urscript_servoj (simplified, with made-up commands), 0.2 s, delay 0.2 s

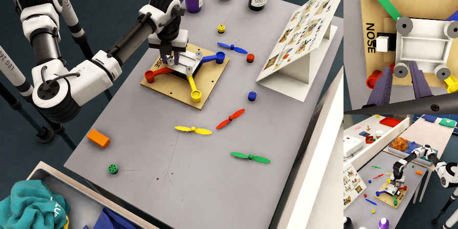R joints 48 89 -85 129 93 -94 -26, 599 102 89, -1 0 -100, 96 29 -1, 29. Torso joints 537. Base. Camera 965 -440 896, -29 40 -87, 87 48 -7
servoj([0.8438, 1.5598, -1.4836, 2.2461, 1.6225, -1.6469, -0.4569])
rq_move(187)
set_torso([0.537])
set_base([0.000, 0.000, 0.0000])

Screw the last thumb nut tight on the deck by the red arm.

servoj([0.8427, 1.5377, -1.4744, 2.2481, 1.6093, -1.6654, -1.4023])
